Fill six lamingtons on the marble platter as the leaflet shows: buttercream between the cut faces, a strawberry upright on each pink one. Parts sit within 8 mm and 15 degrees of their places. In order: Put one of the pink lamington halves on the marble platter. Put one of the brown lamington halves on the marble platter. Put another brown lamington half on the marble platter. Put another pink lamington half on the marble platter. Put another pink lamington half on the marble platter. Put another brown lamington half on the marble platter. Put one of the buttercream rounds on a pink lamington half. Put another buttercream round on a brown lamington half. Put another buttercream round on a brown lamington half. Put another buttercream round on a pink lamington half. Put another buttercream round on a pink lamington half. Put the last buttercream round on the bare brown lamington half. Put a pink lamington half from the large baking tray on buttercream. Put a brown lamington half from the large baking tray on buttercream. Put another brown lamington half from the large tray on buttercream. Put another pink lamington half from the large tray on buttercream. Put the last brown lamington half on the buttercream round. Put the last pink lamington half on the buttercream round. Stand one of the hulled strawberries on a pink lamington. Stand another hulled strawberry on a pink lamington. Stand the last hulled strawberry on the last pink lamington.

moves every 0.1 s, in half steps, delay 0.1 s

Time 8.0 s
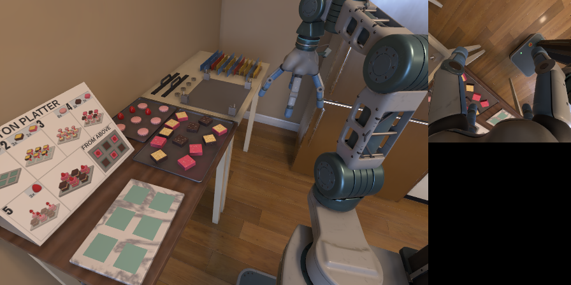C541 R563592414500600500469500405160t500407658i593500658m500593658r407500658e581536346

hold
B500500496
B500500487
B500500474
B500500461
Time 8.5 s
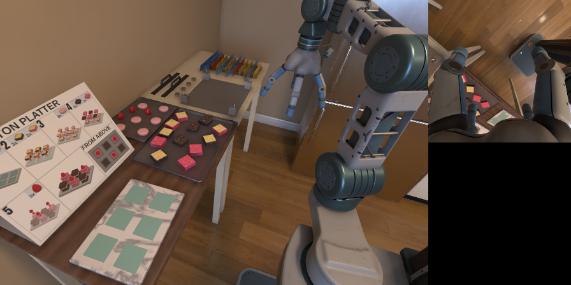C541 R566592414500600500467500406160t500407658i593500658m500593658r407500658e581536346

R503500501 B500500450
B500500441
B500500434
R502500499 B500500428
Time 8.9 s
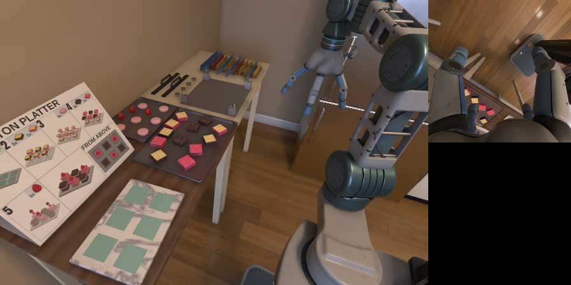C541 R585592416500600500453500412160t500407658i593500658m500593658r407500658e589536346

B500500425
B500500424
B500500425
R500500500 B500500429
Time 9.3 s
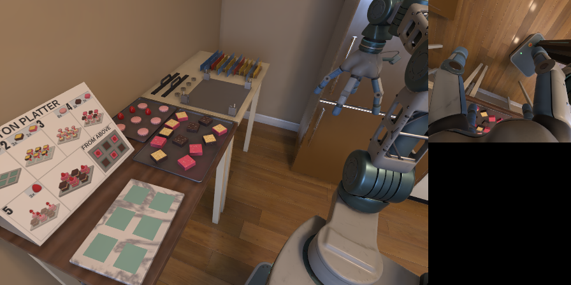C541 R612592414500600500434500425160t500407658i593500658m500593658r407500658e600536345

B500500435
B500500443
B500500452
R498500501 B500500463
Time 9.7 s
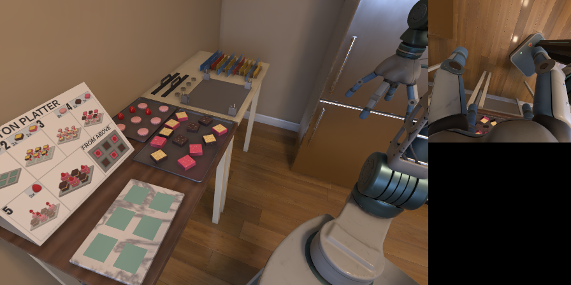C541 R635592407500600500421500439160t500407658i593500658m500593658r407500658e609536342

B500500475
R497498502 B500500488
B504500492
B515500482
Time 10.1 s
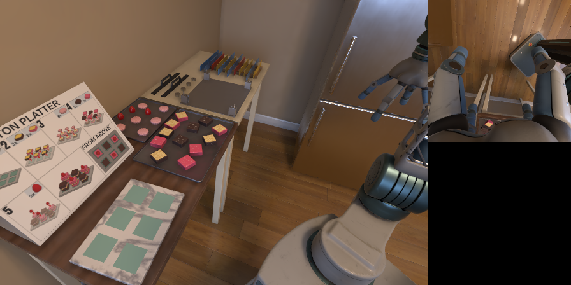C541 R641593404500600500417500444160t500407658i593500658m500593658r407500658e613536340

R498500501 B527499465
B538498449
B546498440
R503500501 B550497435
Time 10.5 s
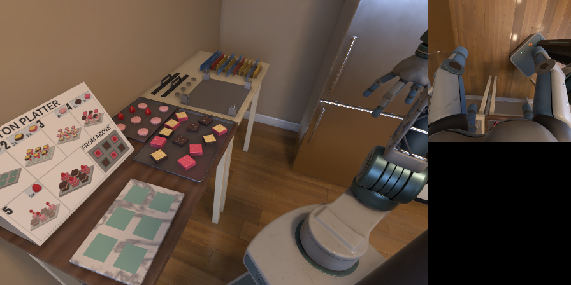C541 R647592408500600500411500454160t500407658i593500658m500593658r407500658e612536346

B551497433
B547497438
B540498449
R499500498 B531499462
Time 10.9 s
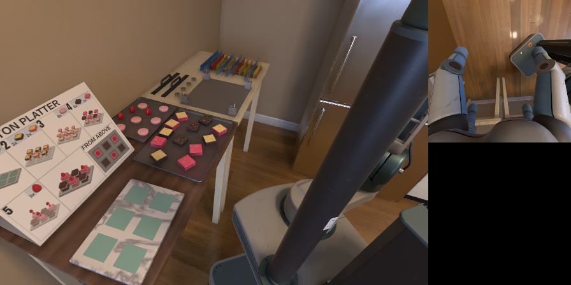C541 R658592413500600500404500472160t500407658i593500658m500593658r407500658e611536360

B519499478
B507500494
R498498497 B502500508
B504500518
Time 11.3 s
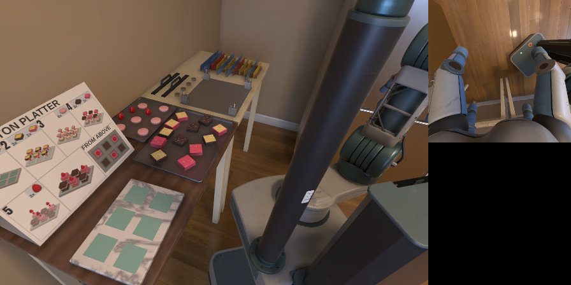C541 R661593415500600500403500478160t500407658i593500658m500593658r407500658e611536365

B508500527
R498500505 B511500537
B513500546
B515501554
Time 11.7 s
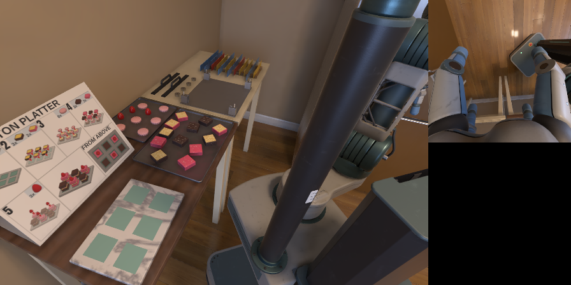C541 R652593427500600500405500469160t500407658i593500658m500593658r407500658e608536371

R498498501 B518501561
B520501566
B522501571
R498500501 B523501576
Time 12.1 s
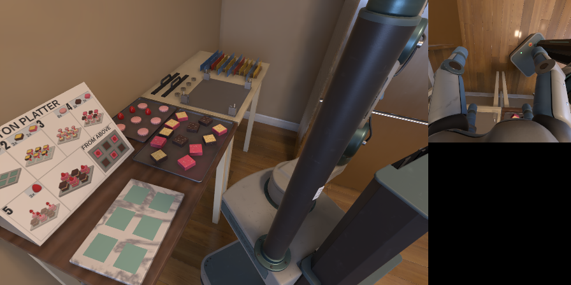C541 R630592448500600500412500452160t500407658i593500658m500593658r407500658e598536384

B524502580
B525502582
B525502581
B524502580
